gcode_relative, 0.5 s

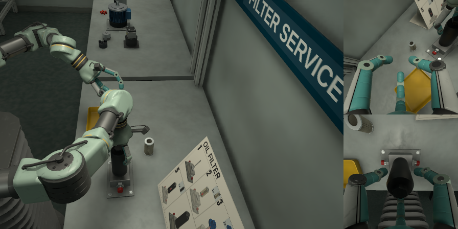R 524 9 154, -1 0 -100, -52 -86 1, 66, tips 0 -41 146, 35 21 147, -35 20 147. L 524 229 255, 71 -29 -64, -37 -93 0, 41, tips 0 29 146, 25 -15 146, -25 -15 146. Base. Camera 521 -607 931, 20 70 -68, 98 -19 10

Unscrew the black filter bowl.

T1 G91 G1 X-0.1 Y0.5 Z-0.5 A-0.1 B-0.6 C-59.5 S66.3
T2 G91 G1 X0.0 Y0.0 Z0.0 A0.0 B0.0 C0.0 S41.6
